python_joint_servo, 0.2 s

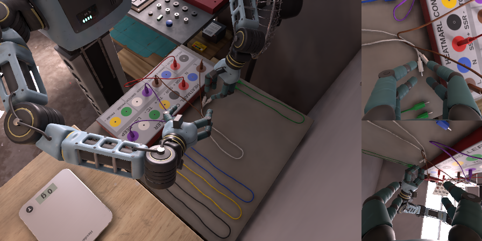R joints 69 30 -65 60 -53 87 -5, 532 -65 170, -30 81 -50, -89 -42 -15, 84, tips 19 -51 131, 19 50 131, -19 50 131, -19 -50 131. L joints 89 36 -107 82 -65 70 -156, 488 119 53, -22 -31 -92, -96 26 14, 18, tips 19 17 132, 19 -17 131, -19 -17 131, -19 17 131. Torso joints 731. Base. Camera 745 -328 751, -34 35 -87, 77 64 -4
right.servo_j([1.200, 0.522, -1.128, 1.043, -0.932, 1.513, -0.095])
right.gripper.move(0.084)
right.move_thumb(0.019, -0.051, 0.131)
right.move_index(0.019, 0.050, 0.131)
right.move_middle(-0.019, 0.050, 0.131)
right.move_ring(-0.019, -0.050, 0.131)
left.servo_j([1.557, 0.629, -1.866, 1.424, -1.128, 1.219, -2.722])
left.gripper.move(0.018)
left.move_thumb(0.019, 0.017, 0.132)
left.move_index(0.019, -0.017, 0.131)
left.move_middle(-0.019, -0.017, 0.131)
left.move_ring(-0.019, 0.017, 0.131)
torso.move(0.731)
base.move(0.000, 0.000, 0.000)

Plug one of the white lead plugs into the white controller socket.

right.servo_j([1.200, 0.522, -1.128, 1.042, -0.931, 1.513, -0.096])
right.gripper.move(0.085)
left.servo_j([1.539, 0.627, -1.873, 1.432, -1.141, 1.196, -2.719])
